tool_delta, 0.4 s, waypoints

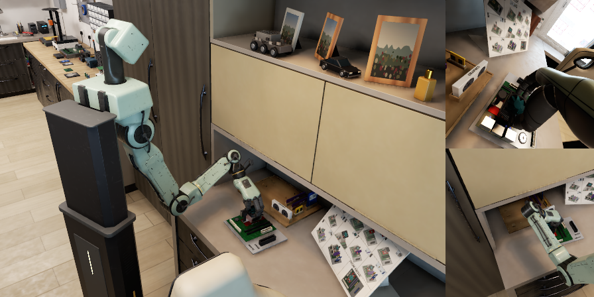R 147 1062 1384, 10 100 0, 50 -5 -86, 54, tips 19 19 149, 31 92 150, 8 92 150, -13 51 68. Base. Camera 1148, 0 47 88, 100 -1 0

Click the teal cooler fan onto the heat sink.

R500500501498500501509t500494500i500506500m500505500r500499500 B500500500
